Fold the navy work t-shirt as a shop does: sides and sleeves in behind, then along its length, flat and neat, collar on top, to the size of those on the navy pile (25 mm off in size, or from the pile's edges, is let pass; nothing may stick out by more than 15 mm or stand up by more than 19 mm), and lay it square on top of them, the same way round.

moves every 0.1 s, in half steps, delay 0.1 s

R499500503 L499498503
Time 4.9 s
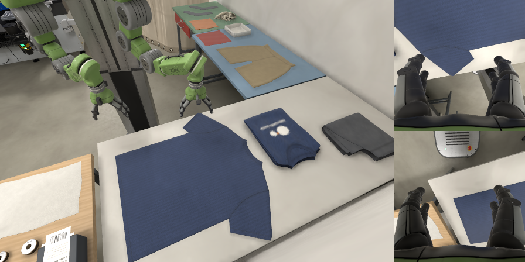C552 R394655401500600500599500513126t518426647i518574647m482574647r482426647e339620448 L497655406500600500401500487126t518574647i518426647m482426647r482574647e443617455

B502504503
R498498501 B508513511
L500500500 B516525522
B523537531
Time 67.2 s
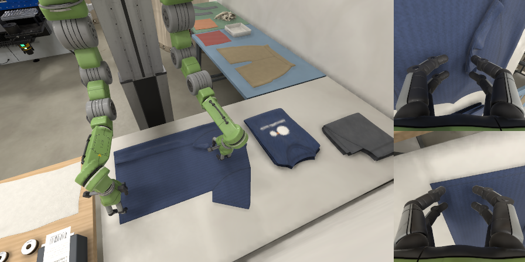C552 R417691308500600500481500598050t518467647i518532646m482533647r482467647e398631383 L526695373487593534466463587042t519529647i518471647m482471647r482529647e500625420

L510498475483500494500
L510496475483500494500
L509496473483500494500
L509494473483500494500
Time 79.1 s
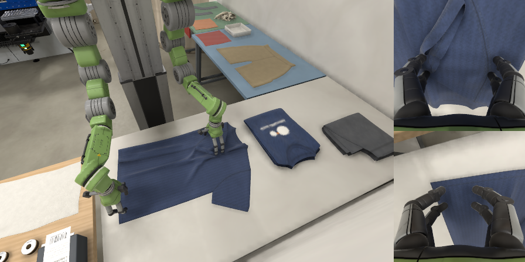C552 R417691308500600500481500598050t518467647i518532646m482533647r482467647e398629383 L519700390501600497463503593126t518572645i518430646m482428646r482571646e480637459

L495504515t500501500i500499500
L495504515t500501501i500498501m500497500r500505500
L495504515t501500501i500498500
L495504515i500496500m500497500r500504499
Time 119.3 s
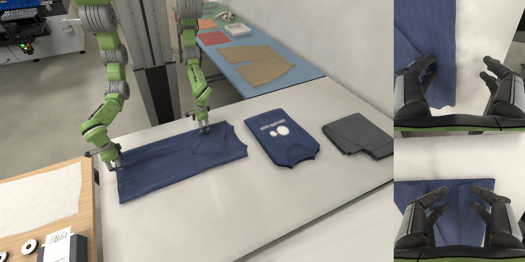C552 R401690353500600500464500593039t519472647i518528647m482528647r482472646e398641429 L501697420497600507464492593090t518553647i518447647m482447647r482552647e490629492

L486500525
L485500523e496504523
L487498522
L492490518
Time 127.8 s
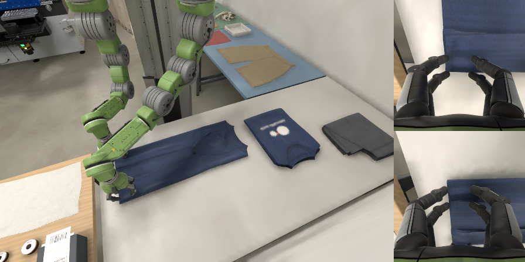C552 R397694366500600500593500537039t519472647i518528647m482528647r482472646e399649441 L416694319501600500593499537040t519528647i518472646m482472647r482528647e459616380

R501500502500502500500 L496500500
hold
hold
L503498503
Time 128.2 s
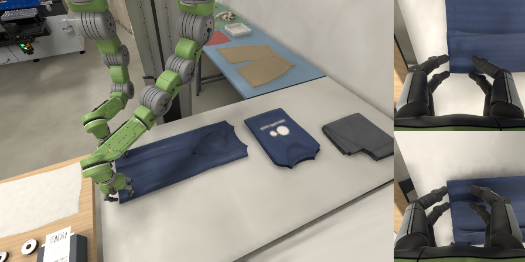C552 R396694366500600500593500536039t519472647i518528647m482528647r482472646e399650441 L415694318501600500593499536040t519528647i518472647m482472647r482528647e459615380

hold
R503500501 L503500503
R503504501 L503504503
R504508500 L503506503
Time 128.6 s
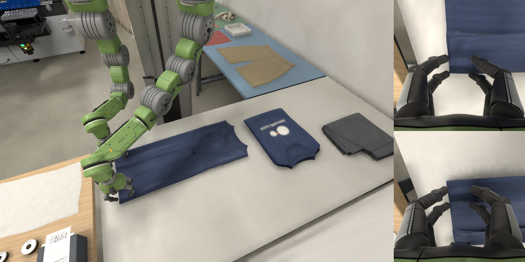C552 R397695366500600500593500536039t519472647i518528647m482528647r482472646e399650441 L415694318501600500593500536040t519528647i518472647m482472647r482528647e459615380

R504510499 L503508503501502502500
R503510497 L504510505
R503510497 L504512505
R504510499501502502500 L504510505
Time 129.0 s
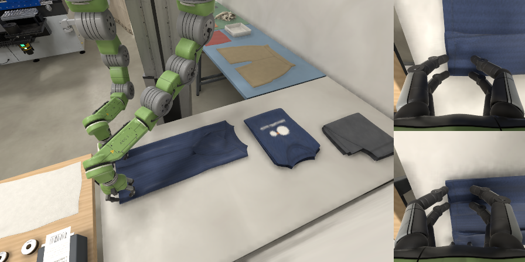C552 R397697365500600500593500536039t519472647i518528647m482528647r482472646e399650441 L415697319500600500593500536040t519528647i518472647m482472647r482528647e459616380

R503508501 L504508505
R503504501 L504506505
R503502501
L501498502
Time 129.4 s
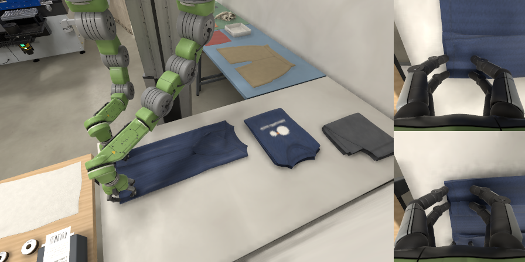C552 R397698365500600500594500535039t519472647i518528647m482528647r482472646e399650441 L416698319500600500593500536040t519528647i518472647m482472647r482528647e459617380

hold
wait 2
R501500502 L503500501
R501502502 L503504501
L501504504
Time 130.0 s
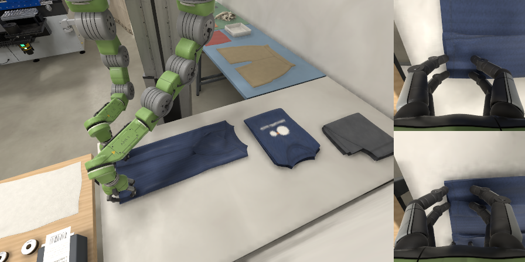C552 R397699365500600500593500535039t519472647i518528647m482528647r482472646e399650441 L416699319500600500593500536040t519528647i518472647m482472647r482528647e459617380

R503502501 L501504502
L501504502
R501502502
R501502502 L503504503
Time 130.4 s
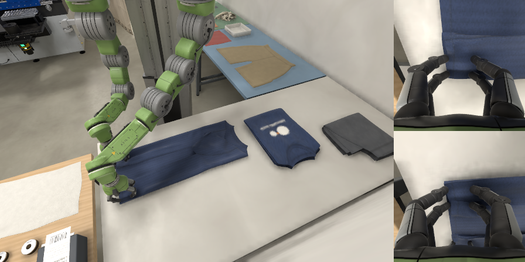C552 R397699365500600500593500535039t519472647i518528647m482528647r482472646e399651441 L415700319500600500593500536040t519528647i518472647m482473647r482528647e459617380

Lm500499500
R502502499 L503504503
R500504500
hold
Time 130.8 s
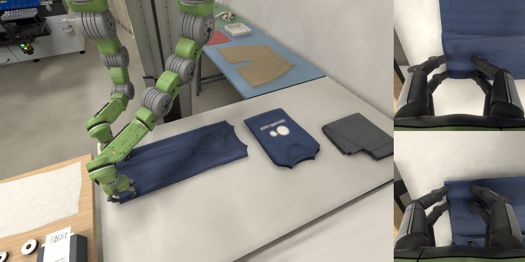C552 R397700365500600500593500535039t519473646i518528647m482528647r482472646e399651440 L416700319500600500593500536040t519528647i518472647m482472646r482528647e459617380

R501502502i500499500 L503506503t500499500
Rt500502500i500496499m500496499r500503500 Lt500496499i500504499m500503499r500496499
R501504502t500507498i500489497m500489497r500510497 Lt500491498i500512497m500511498r500488497
Rt500511497i500483495m500483495r500516495 Lt500487496i500518495m500518495r500482495
Rt500510497i500485496m500485496r500515496 Lt500489497i500516496m500516496r500484496
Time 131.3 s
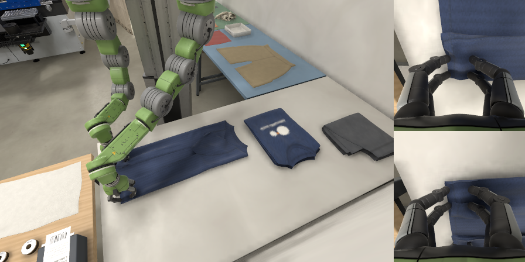C552 R397700365500600500594500535024t519479645i518519644m482520644r482480644e399651441 L416700319500600500593500536023t519520645i518482644m482481644r482519644e459617380

Rt500505499i500493499m500493499r500507499 Lt500494499i500508499m500508499r500492499
R501502502t500501501i500500501m500499501r500500501 L501502502t500499501i500501501m500501501r500499501
Ri500503502m500502502r500497502 Li500497502m500499502r500501502
Rt500499502i500504502m500502502r500496502 Lt500501502i500497502m500498502r500501502
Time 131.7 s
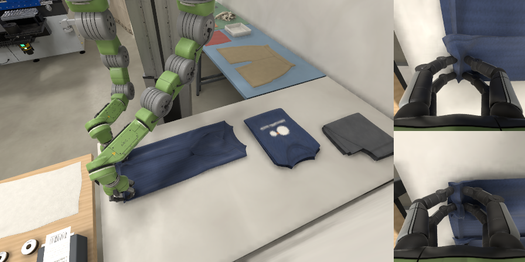C552 R397701365500600500593500535013t519483644i518512643m482514643r482486643e399651441 L416701319500600500593500536011t519516644i518488643m482487643r482514644e459617380

R501504502m500503502r500497502 Li500497502m500497502r500502501
Ri500503502 Li500497501r500502501
Li500498501
Rr500499501
Rt500498501i500503502m500503502r500498501 Lt500502500i500498501m500497501r500502501
Rt500495501i500506502m500506502r500496501 Lt500504501i500495501m500494502r500505501
Rt500493501i500508502m500508502r500494501 Lt500507501i500492501m500491502r500508501
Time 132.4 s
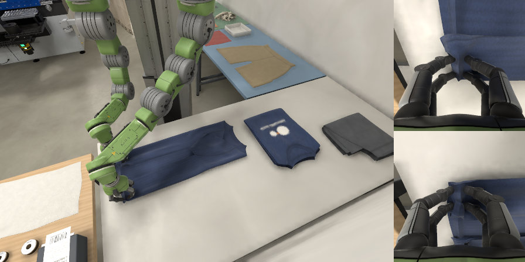C552 R397700365500600500594500535016t519483646i518515645m482515645r482482646e399651441 L415700319500600500593500536017t518517646i518484646m482485645r482516645e459616380

Ri500509501m500509501 Lt500507501i500492501r500508501
R501504504t500494501i500509501m500509501r500494500 Lt500507501i500493501m500491502r500508502
Ri500509501m500509502 L503504503t500505501i500495501m500492502r500506502
Rt500496501i500508501m500508502r500496500 Lt500504501i500496501r500506502
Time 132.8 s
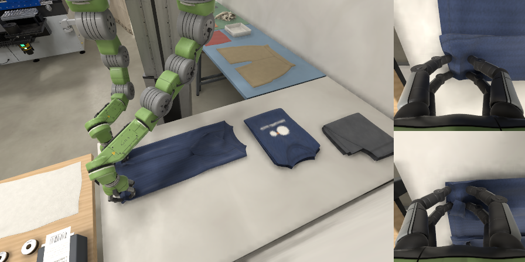C552 R397700365500600500594500535028t519477646i518521646m482521645r482477646e399651441 L415700319500600500593500536030t519523646i518477646m482479646r482522646e459616380

Ri500506502m500506502 Lr500503501
R503504501t500502500i500498500m500499500r500503500 Lt500498499i500504499m500503499r500496499
Rt500509498i500487497m500488497r500514497 L504504505t500491498i500512497m500512497r500487497
Rt500516494i500478492m500478492r500523492 Lt500486496i500520493m500519494r500480493
R501502504t500517494i500477491m500477491r500524491 Lt500486495i500520492m500520493r500480492
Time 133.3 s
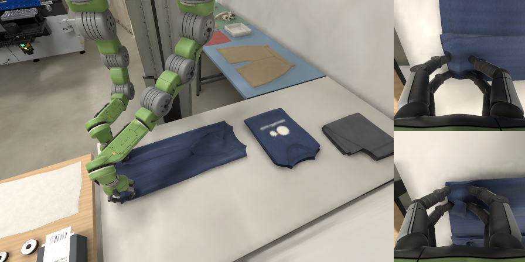C552 R397700365500600500594500535020t519481645i518517644m482517644r482482645e399651440 L416700319500600500593500536022t518520645i518482645m482482645r482517645e459617380

Rt500513495i500483493m500482493r500517493 L501502502t500487495i500518493m500518493r500482492
R501500502t500505499i500494499m500492498r500507498 L501502502t500494499i500507499m500509498r500491498
R501502502t500502500i500498501m500496500r500503500 Lt500498501i500502501m500504500r500495500
R501504502t500500501i500501502m500499501r500501501 Lt500500501i500499501m500501500r500498500
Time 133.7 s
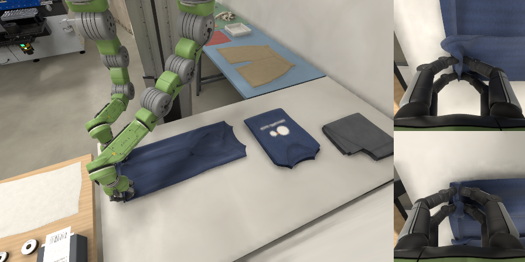C552 R397701365500600500593500536003t519489643i518507642m482509642r482490643e399651441 L416701319500600500593500536004t518512644i518492643m482491643r482510643e459617380

Rt500499501i500502502m500501501r500499501 L503504503t500500501i500499501m500500501r500498500
Rt500499501i500503502m500502502r500498501 L503506503t500501501i500498502m500499501r500500501
R501504502t500499501i500504502m500503502r500498501 Li500498501m500498501r500501501
R501506502t500498501i500504502m500504502r500497501 Lt500502501i500498501m500498501
Rt500498501i500504502m500504502r500498501 Li500498501r500502501
Rt500497501i500506502m500506502r500497501 Lt500504501i500496501m500496501r500504501
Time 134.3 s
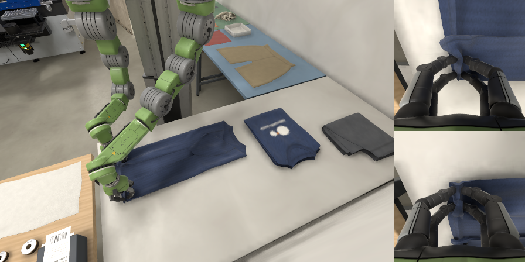C552 R397701365500600500594500535008t519487645i518510644m482510644r482487645e399651441 L415700319500600500593500536009t518513645i518488645m482488645r482511645e459616380

Rt500495502i500507503m500507503r500496502 Lt500505502i500494502m500494502r500506502
R501504502t500497502i500505503m500506503r500497502 L503506503500500500500t500503502i500496502m500496502r500504502
Rt500499501i500501501m500501501r500501500 Lm500497502r500504502
Rt500504499i500495499m500495499r500507498 Lt500499500i500503499m500503500r500498500
Rt500506498i500492498m500492498r500510497 Lt500496498i500509497m500508497r500492497
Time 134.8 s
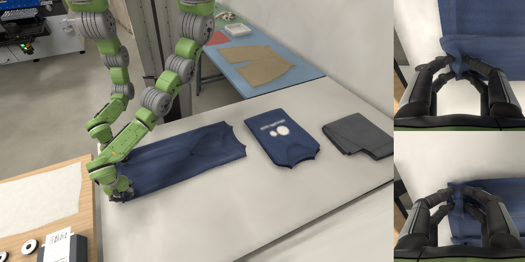C552 R397700365500600500594500535012t519485646i518513645m482512645r482485646e399651440 L415700319500600500593501536014t518514646i518485646m482485646r482514646e459617380

Rt500504499i500495499m500495499r500506498 Lt500497499i500506498m500506498r500495498
Rt500507498i500491497m500491497r500509496 L503504503t500495498i500509497m500509497r500491497
Rt500507498i500491497m500490497r500510496 L501504504t500492497i500512495m500512495r500488495
R501504502t500514493i500481490m500481490r500520490 Lt500484493i500523488m500523488r500477488
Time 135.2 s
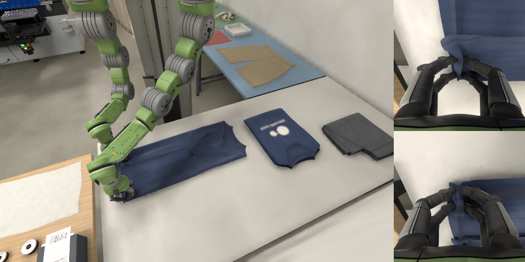C552 R397701365500600500593500536004t519488645i518508644m482508644r482490645e399651440 L416701319500600500593500536005t518512645i518490644m482490645r482510645e459617380

Rt500520490i500473485m500473484r500528484 Lt500477488i500531480m500532480r500467480
Rt500524487i500469480m500468479r500533479 Lt500477487i500532479m500533479r500466478
Rt500524486i500469479m500467478r500534478 Lt500477487i500532479
Rt500524486i500468479r500534478 L501502504m500533479r500466478
hold
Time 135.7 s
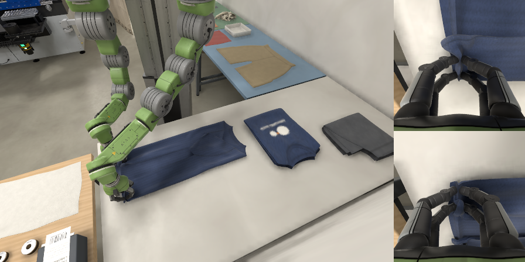C552 R397701365500600500593500536001t518490645i518507643m482508644r482491644e399651440 L416701319500600500593500536001t518509644i518492644m482491644r482508644e459617380

hold
Le499490496
hold
R499500503498500501500 L500498500501500502500
